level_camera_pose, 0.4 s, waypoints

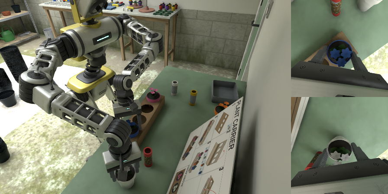R -90 600 341, 0 100 0, -93 0 -37, 72. L -85 597 540, 8 95 -29, -97 0 -25, 73. Base. Camera 664, -2 62 79, 100 3 0
R477650335500600500407500463072 L479649385508595471403500475073 B500500500

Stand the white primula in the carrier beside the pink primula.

R477648335501600500408500461069 L479649385508595471403500475089
